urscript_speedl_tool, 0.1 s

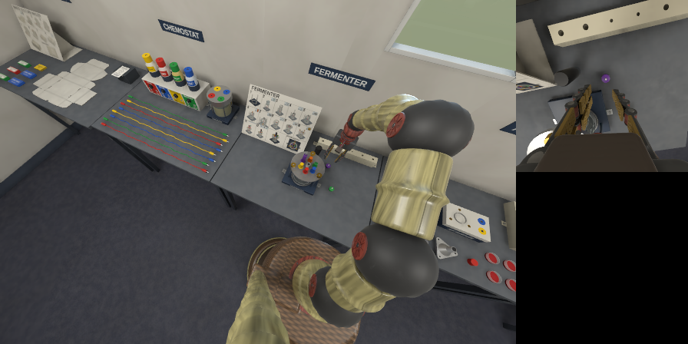R 398 814 483, -1 100 -1, 82 0 -57, 44. Base. Camera 1722, 0 90 44, 100 0 0

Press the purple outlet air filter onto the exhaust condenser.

speedl(in_tool([0.033, 0.029, 0.110, 0.00, 0.00, 0.07]), a=5)
rq_move(170)
set_base([0.000, 0.000, 0.00])
